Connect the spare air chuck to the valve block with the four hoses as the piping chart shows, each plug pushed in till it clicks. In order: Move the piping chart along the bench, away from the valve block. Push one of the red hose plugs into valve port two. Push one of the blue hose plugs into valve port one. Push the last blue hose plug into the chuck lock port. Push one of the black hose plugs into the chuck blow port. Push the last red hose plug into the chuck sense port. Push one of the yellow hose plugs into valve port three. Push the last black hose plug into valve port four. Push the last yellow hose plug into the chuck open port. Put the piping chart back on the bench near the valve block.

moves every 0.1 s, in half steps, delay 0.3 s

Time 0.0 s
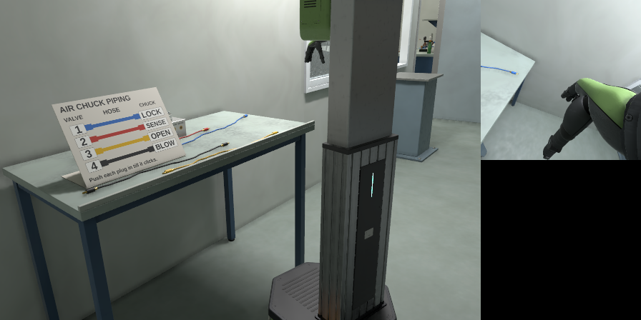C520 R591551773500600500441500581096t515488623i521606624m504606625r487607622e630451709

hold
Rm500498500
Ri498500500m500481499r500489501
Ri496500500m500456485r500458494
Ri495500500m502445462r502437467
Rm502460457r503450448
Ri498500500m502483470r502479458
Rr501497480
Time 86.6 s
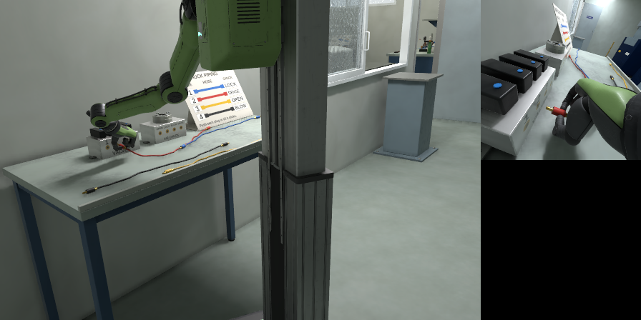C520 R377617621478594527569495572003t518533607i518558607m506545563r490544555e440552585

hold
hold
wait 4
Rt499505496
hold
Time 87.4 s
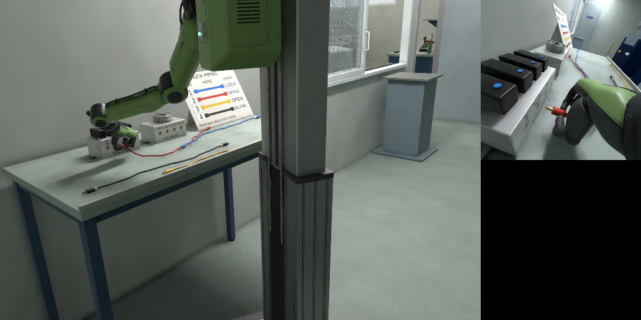C520 R377617621478594527569495572003t518533607i518558607m506545563r490544555e440552585

hold
hold
hold
hold
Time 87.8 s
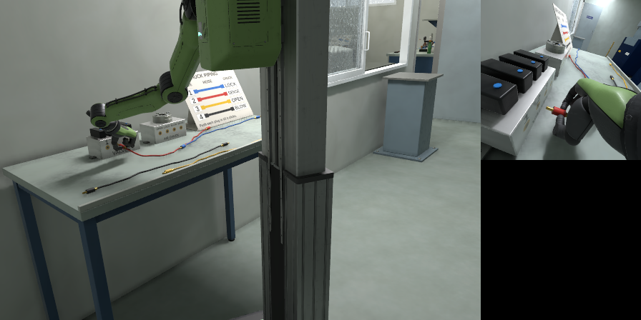C520 R377617621478594527569495572003t518533606i518558607m506545563r490544555e440552585

hold
hold
hold
hold
hold
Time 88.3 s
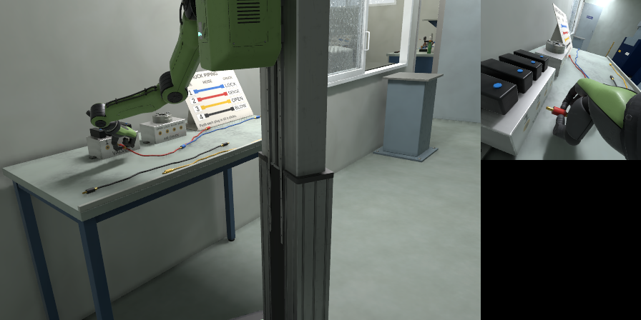C520 R377617621478594527569495572003t518534606i518558607m506545563r490544555e440552585

hold
hold
Rt500504499
hold
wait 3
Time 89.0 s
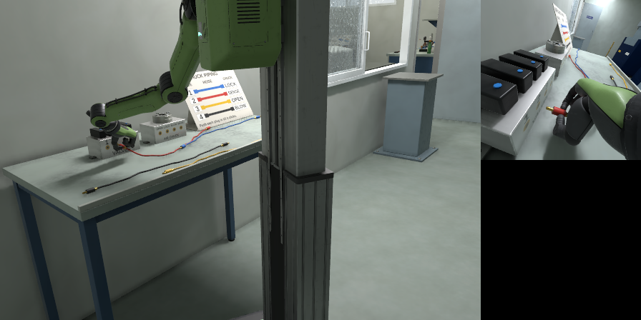C520 R377617621478594527569495572003t518534606i518558607m506545563r490544555e440552585

R512484484502502496500
R520474468504500493500
R507482441494494490500t500506496
R483500425484488488500t500508496i502492496
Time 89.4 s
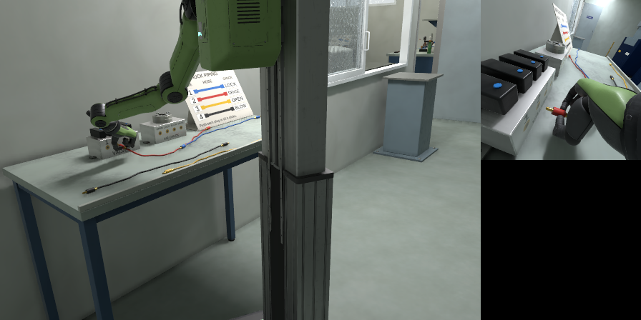C520 R377617621478594527569495572004t518533607i518558607m506545563r490544555e440552585

R472510426480488490500t500506497i501493497
R473512442484488492500t500505498i501494497
R483508467489492495500
hold
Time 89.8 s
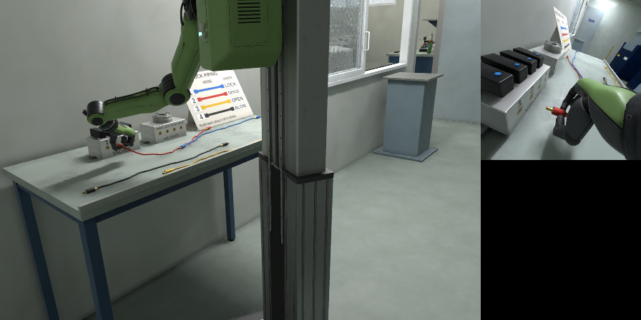C520 R379614613482595525567493574003t518533606i518558607m506545563r490544555e441554583

R498500499
hold
hold
hold
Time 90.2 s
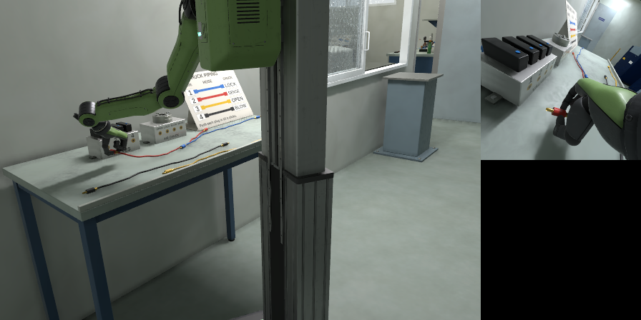C520 R375616603486598514561497579003t517533607i519558607m506545563r490544555e438555579

hold
B500500499
B504500489
B510500472
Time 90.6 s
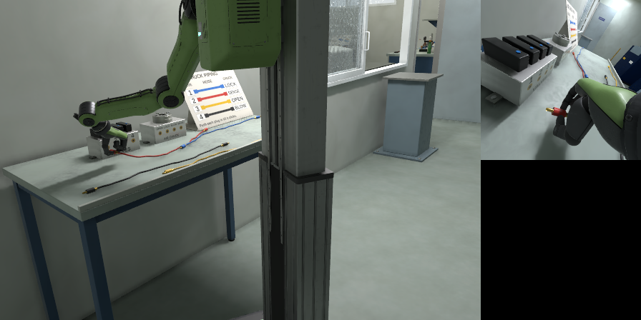C520 R374616603486598514561498579003t517533607i519558607m506545563r490544555e438555579

B517499453
R499502502 B521499442
R499502502500502500500 B522499441
B519499449
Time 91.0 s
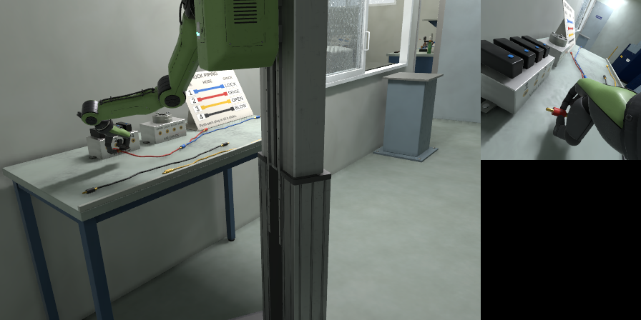C520 R377616608487598514565498576003t517533607i519558607m506545563r490544555e439555580

B513500463
B506500483
hold
R500498498500498500500
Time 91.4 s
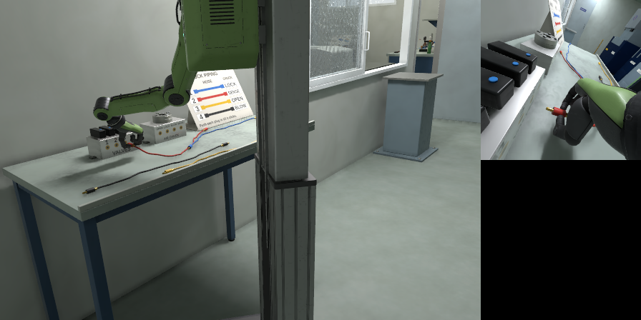C520 R386616625489598517577497564003t518533607i519558607m506545563r490544555e443555588

R500498498
hold
hold
R487496476496502501500
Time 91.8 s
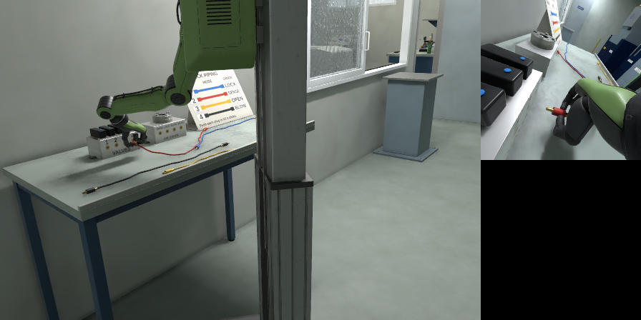C520 R387616627489598516577498564003t518533607i519558607m506545563r490544555e444555589

R475490451492502500500
R464490429487504501500
R462496429485504501500
R480508464
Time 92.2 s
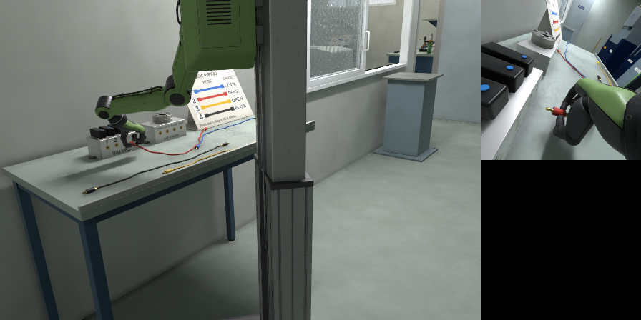C520 R386616624489598515578499563003t518533607i519558607m506545563r490544555e443555589

R504516509499502498500
R511514521
R505506512500500500500
hold
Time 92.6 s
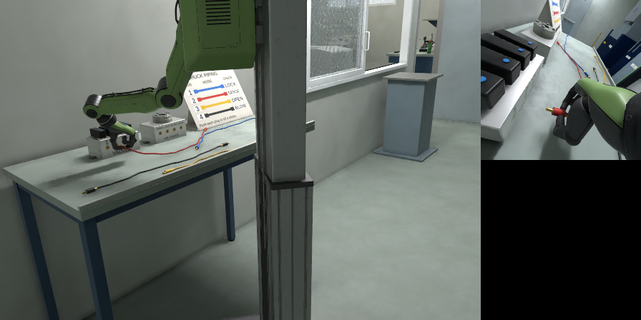C520 R380615613489599508579504562003t517533607i519558607m506545563r490544555e438556583

hold
hold
hold
hold
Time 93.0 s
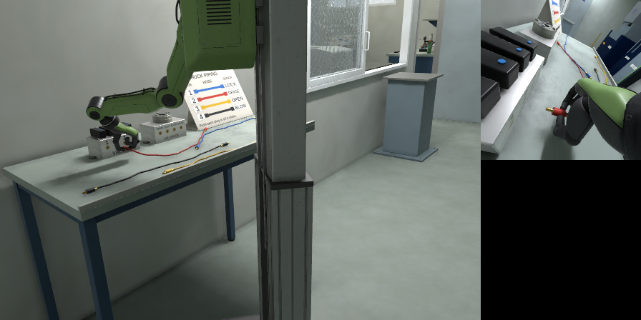C520 R382617616490599509579502561003t517533607i519558607m506545563r490544555e438556583

R500500500500500500500
hold
hold
R494498507499504498500
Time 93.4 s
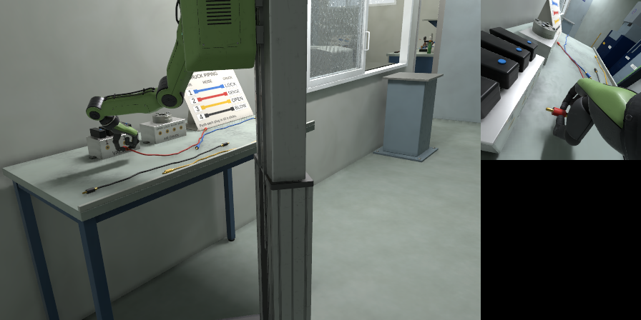C520 R382617616490599509579503561003t517533607i519558607m506545563r490544555e438556583

R488496514497506497500
R484496515
R482498514498502500500t501505497
R484500515498502501500
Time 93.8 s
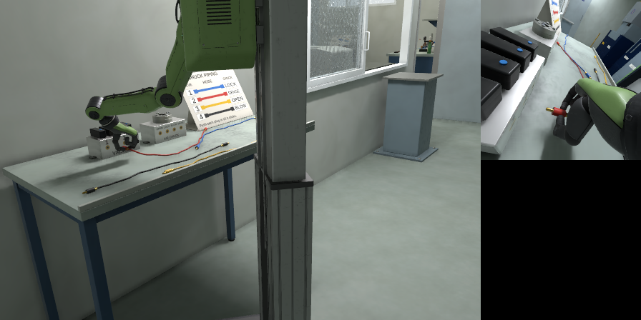C520 R381617617491599508580502560003t517533607i519558607m506545563r490544555e437555583

R484500515498500501500
R484500515498500501500
R482498514497500503500
R487498511
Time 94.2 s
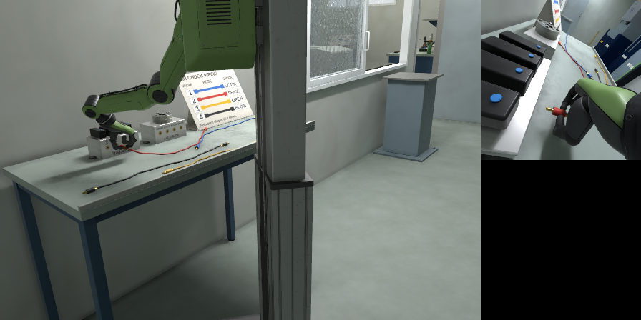C520 R378617620491599506581503559003t518533606i519558607m506545563r490544555e431552583

R490498508
R492500506500500502500
R493500504
R495500505498500501500
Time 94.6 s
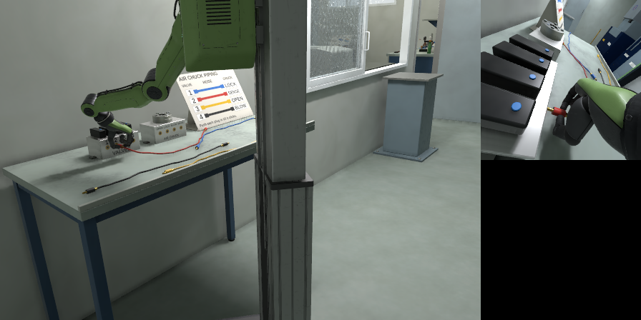C520 R375617623490599505581506559003t518533606i519558607m506545563r490544555e427549583

R495500505
R495500505
R493498504t501506497i501492496
Rt502508496i502491495
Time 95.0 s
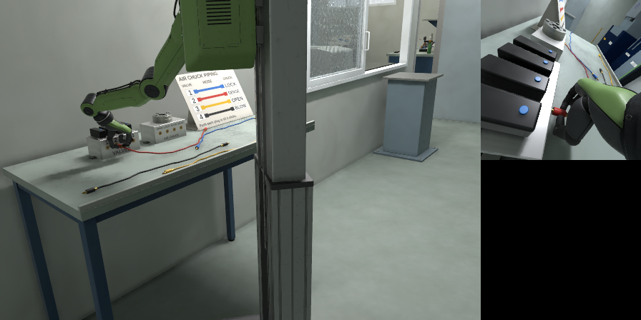C520 R373617624489599503581507559003t518533606i519558607m506545563r490544555e425548583

Rt502509495i502490494
Rt503511494i503488493
Rt503512494i502487493
Rt503512494i500487492
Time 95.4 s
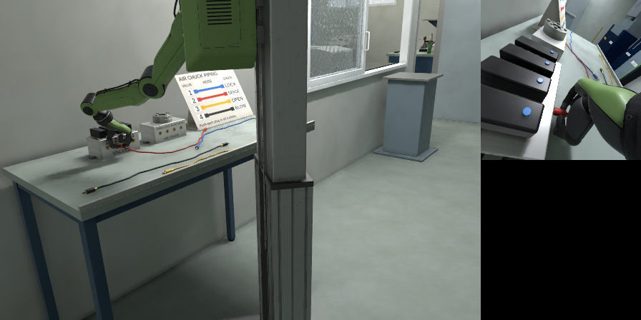C520 R373617624489599503581508559003t517533606i518558607m506545563r490544555e424547583

hold
Ri496487492
hold
hold
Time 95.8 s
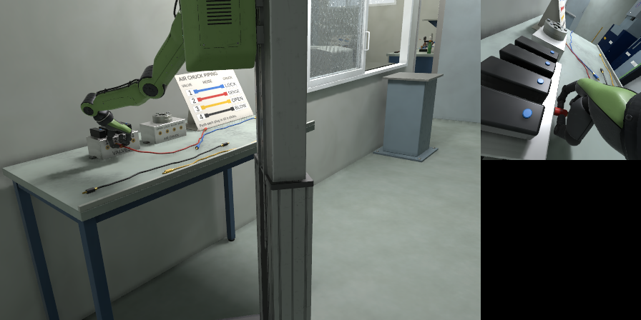C520 R373617624488599503581508559001t516535605i523557607m506545563r490544555e424547583

hold
Rt505513493i501486491
Rt506519489i502481486
R500500500500500500500i503480486
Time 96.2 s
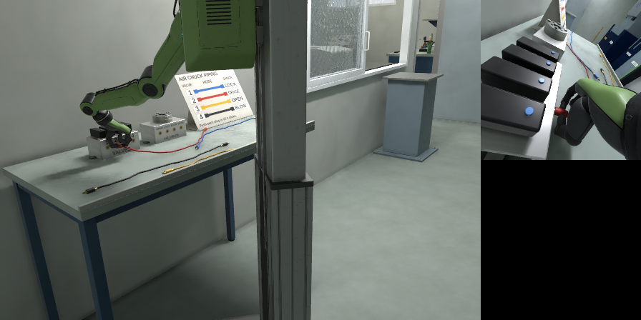C520 R372617624488599503580508559002t516535605i520558607m506545563r490544555e424547583

Rt506520488
R500502502
R497502503t507520489
R495500505498500501500i504481487
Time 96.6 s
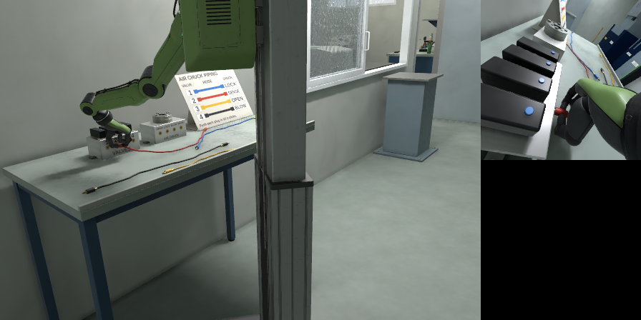C520 R372617624488599503580508559001t516535605i519557607m506545563r490544555e424547583

R490500508
R489500510498502501500
R487500509498502501500
R486500509498500501500
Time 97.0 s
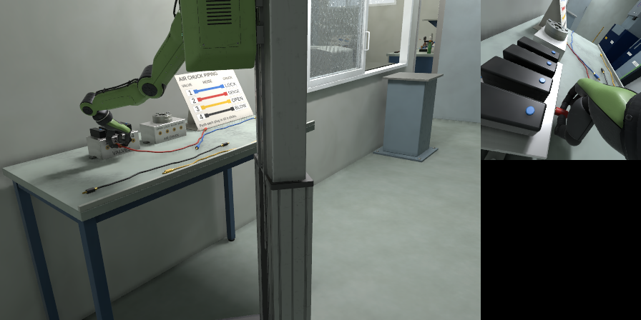C520 R372617624488599503580508559001t516535605i519557607m506545563r490544555e424546583

R485500511497500503500
R483500512497500503500
R480500516497500503500t505519488
R477498517497500503500
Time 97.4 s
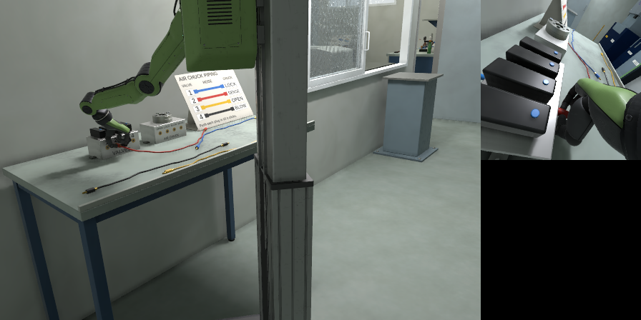C520 R371617625487599501580510559001t515535605i519558607m506545563r490544555e422544583

R477498517497500503500
R478498515495498503500
R481496512497498503500
hold
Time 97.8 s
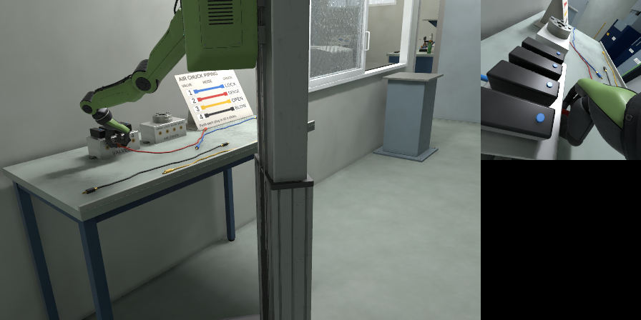C520 R370617626485599500581512558000t513536604i518558607m506545563r490544555e419542583

hold
Rt505511495i503487493
Rt501502499i500497499
Rt501498500i500501500
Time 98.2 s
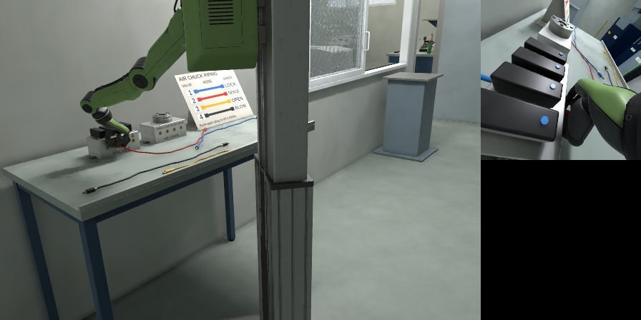C520 R369617626485599499581513558000t512537603i518559607m506545563r490544555e417540583

Rt501496501i500501499
Rt501495502i500501499
Rt503494502i500502499m500500502r500499502
R498498501t506492502i500504499m500499505r500498504
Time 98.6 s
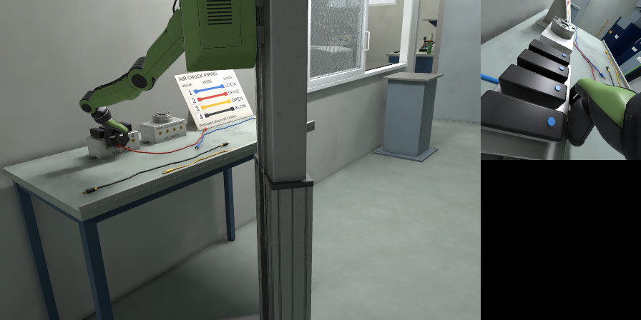C520 R367617628484599498580514558002t510537603i518562608m506545563r490544555e417539583

R512498511501496494500t507489504i499506500m500500506r500499505
R529498524506492491500t509490503i499504501m500500506r500499505
R550500539514482491500t511491502m500500506r500499505
R566502549522472493500t511496500m500499505r500499505
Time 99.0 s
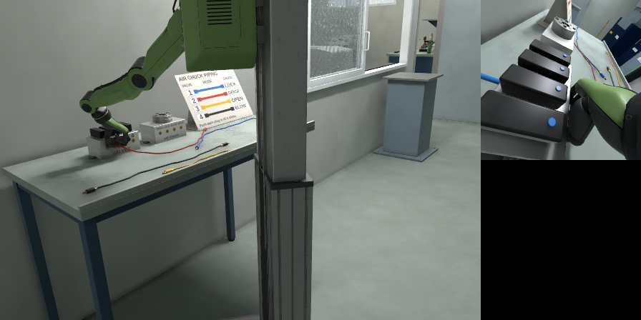C520 R368617628484599498580514559008t510531604i518565607m506544566r490542558e417539583

R584506562528464496500t510502499i500499500r500499503
R597510575531458501500t506508497r500499502
R608518589530452503500t501516494
R501506511494506499500t496519491i499507500 B500500500
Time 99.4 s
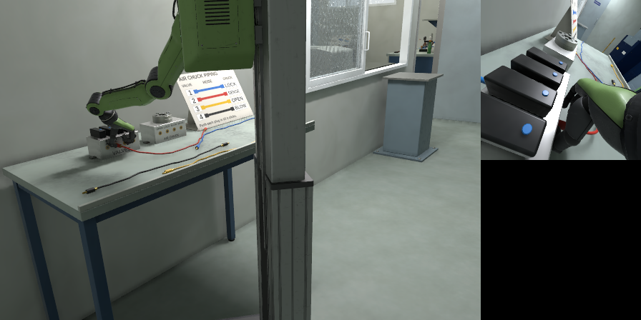C520 R374616631487599507568504573029t521512611i517568608m506544573r490541565e430548587

Rt487527491
Rt485530489
R506510516t490519487
Rt491515489
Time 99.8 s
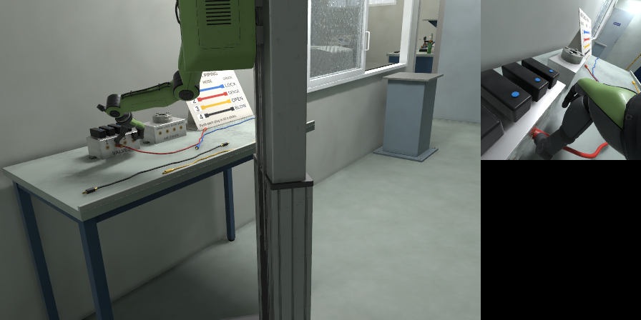C520 R378614633479597513554500584040t531502612i517571608m506543574r490540566e450552596

R527506525501508496500t491505498i500497499
R521508516499506498500t492507498i501492497m500500498r500501498
R514508503t494514497i502487495m500500497r500500497
R504506491496504499500t496525493i503483493m500500497r500500497
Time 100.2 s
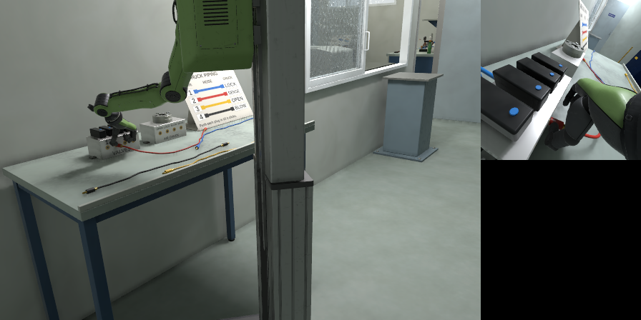C520 R374615631481598511557502582028t524516608i516575608m506543574r490540566e441552591

R501498488t497527491i502487494m500500497r500500497
R503484488t496503498i498512505m500500503r500500502
R510466494503502497500t498501497i497517507m500499503r500500504
R513454491503500495500t498496499m500500502
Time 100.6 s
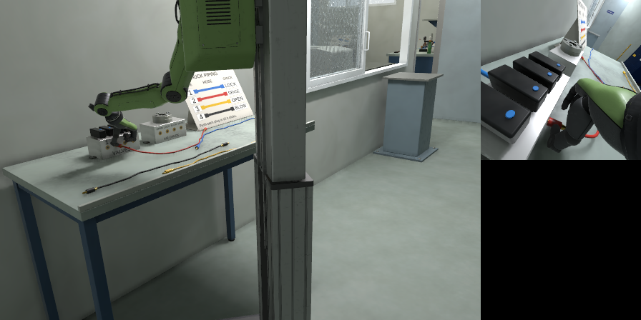C520 R375615630481598509559504580018t520518609i519558602m506543571r490540563e441553590

R516444485506500493500m500501502
R521438481508502494500t500499500m500501501
R525444481508502494500
R519466490
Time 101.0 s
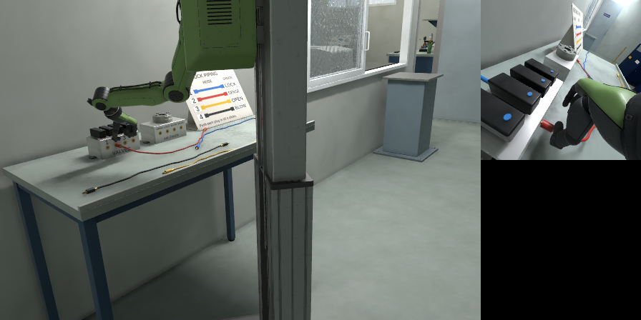C520 R377607628484598511560501580022t517521606i517573608m506543573r490540566e442552592

hold
R501500502
hold
R499506496500502500500t500505500i500495500
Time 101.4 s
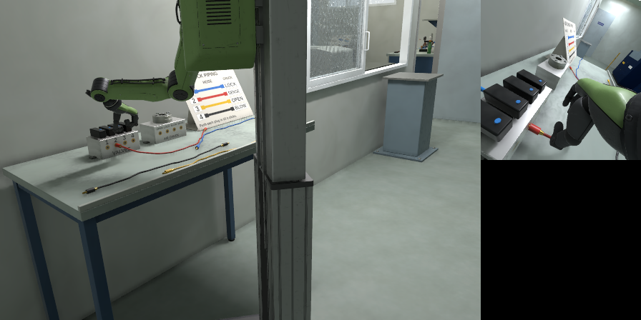C520 R380598625487598516561495579023t517520606i517573608m506544574r490540566e445552595

R500518484497508503500
R498532477496514509500
R490542481496520516500t500502500i500498500
R484546492498520516500i501496499r500500499
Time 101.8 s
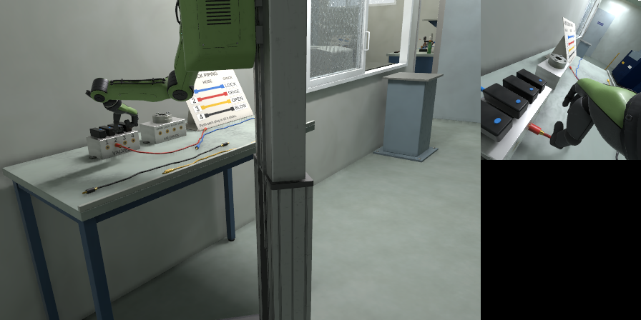C520 R380599625487598515561496579019t517523606i517571608m506544574r490540566e445552594

R478540507497512512500t500498500i500499500r500500499
R478530513498504508500t500502499i500497499
Rt500501500i499501500r500500501
R498504501500500502500i500501500r500500501
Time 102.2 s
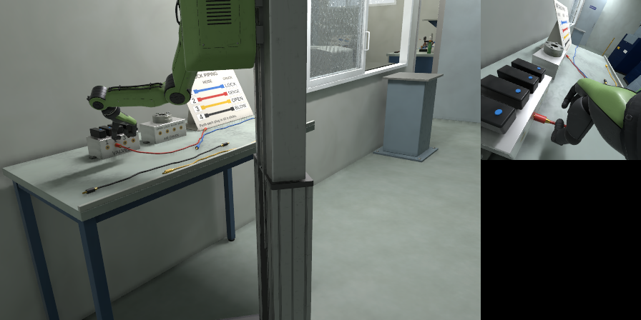C520 R378608622480597515571504570014t517526606i518566607m506544574r490540566e443554590

hold
R500500500
hold
hold
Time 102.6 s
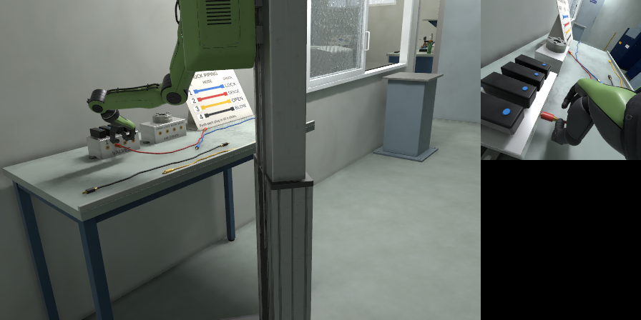C520 R376610624478596514571506570014t517527606i517567607m506544574r490540566e441554589

R498504501
R495508505500500502500
R490514506499500504500
R490516508
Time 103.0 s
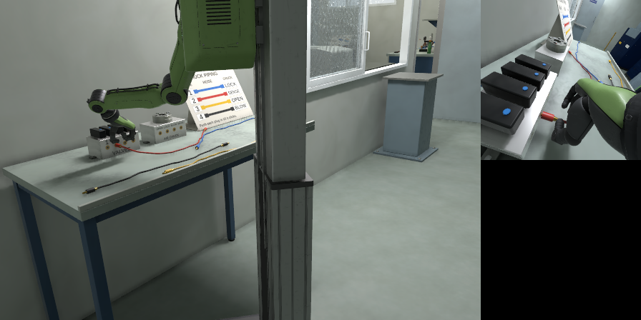C520 R375611624478596514571506570014t517527606i517567607m506544574r490540566e441554589

R490520508497498503500
R490520506
R493518502497498503500
R496512501
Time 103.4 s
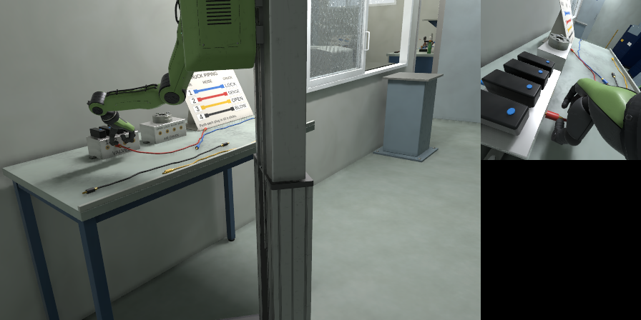C520 R374613625476596513571508570014t517527606i517567607m506544574r490540566e439554588

hold
hold
hold
Rt501505500i501496500
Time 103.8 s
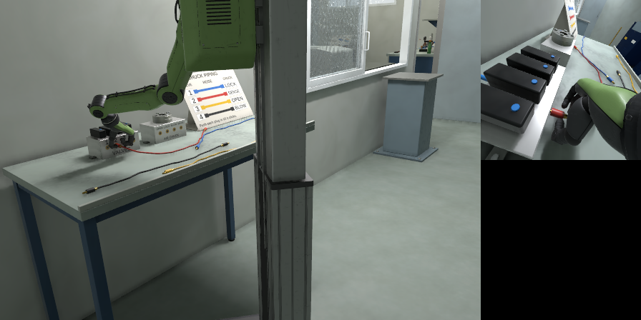C520 R372617626474596512570510570014t517527606i517567607m506544574r490540566e438553587

hold
Ri500496500
Rt500497500i500496500
Ri500496500
Ri501495500
Ri501495500
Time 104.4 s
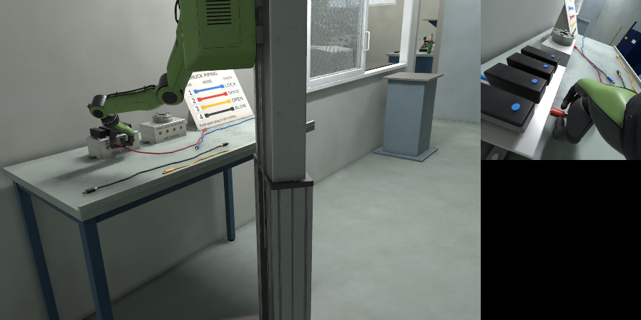C520 R372617626474596512570511571008t517530606i518563607m506544574r490540566e438553587

Ri500495500
Ri500495500
Rt500502499i500499499
Rt501510497i502493495m500500498r500500498
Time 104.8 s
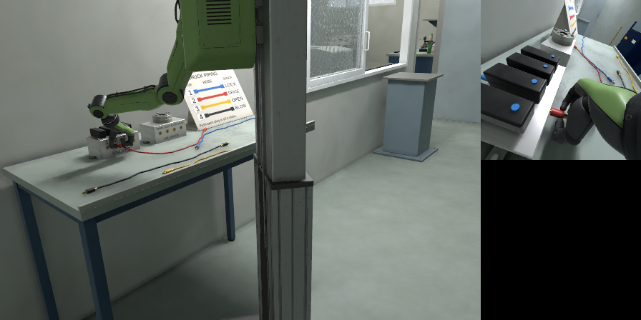C520 R372617626474596512570510571009t517527606i519559608m506544574r490540566e438553587

Rt502518493i503486490m500500497r500500497
Rt502522489i504481486m500500497r500500497
Rm500500497r500500497
Rt503522487i505478484m500500497r500500497
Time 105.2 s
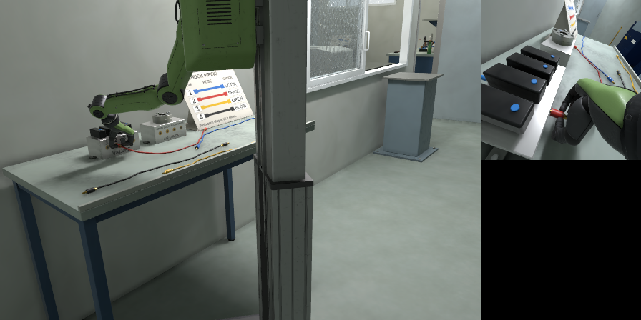C520 R372617626474596512570510570005t517529606i519555607m506544574r490540566e438553587

Ri505477483m500500497r500500497
Rm500500497r500500497
hold
Rm500500497r500501497
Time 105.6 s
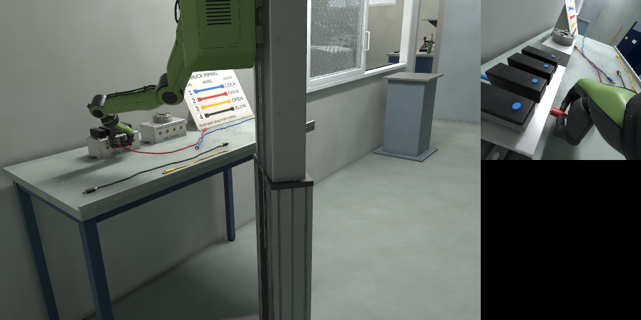C520 R372617625474596512570511571002t517533607i519556608m506544569r490540562e438553587

R501504502
R500506506m500500497
R498506510m500501498r500501499
R497504512
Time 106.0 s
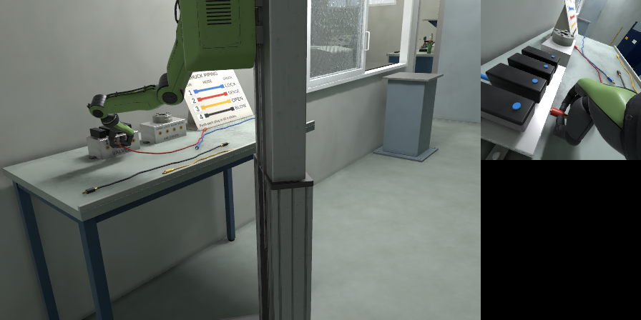C520 R372616625474596512570511571002t517533607i519556609m506544566r490541558e438554587

R495504511498502500500
R493504513r500501499
R490504514
R490504516
